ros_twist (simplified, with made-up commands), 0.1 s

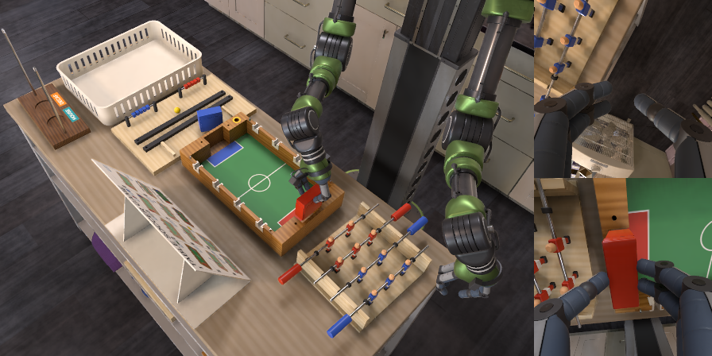R 553 88 1025, 1 -3 -100, 0 -100 3, 28, tips 0 -23 145, 12 22 146, -12 22 146. L 537 524 1071, -1 -10 -99, -41 91 -9, 23, tips 0 21 145, 12 -20 147, -12 -20 147. Base. Camera 1171 553 2056, -43 -45 -78, -73 68 1

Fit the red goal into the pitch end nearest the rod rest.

right_twist: {linear: {x: 0.002, y: -0.009, z: -0.032}, angular: {x: 0.00, y: 0.00, z: 0.00}}
right_gripper: {position: 0.013}
right_thumb: {thumb_x: 0.000, thumb_y: 0.000, thumb_z: 0.000}
right_index: {index_x: 0.000, index_y: 0.000, index_z: 0.000}
right_middle: {middle_x: 0.000, middle_y: 0.000, middle_z: 0.000}
left_twist: {linear: {x: 0.000, y: 0.000, z: 0.000}, angular: {x: 0.00, y: 0.00, z: 0.00}}
left_gripper: {position: 0.024}
left_thumb: {thumb_x: 0.000, thumb_y: 0.000, thumb_z: 0.000}
left_index: {index_x: 0.000, index_y: 0.000, index_z: 0.000}
left_middle: {middle_x: 0.000, middle_y: 0.000, middle_z: 0.000}
cmd_vel: {linear: {x: 0.000, y: 0.000}, angular: {z: 0.00}}
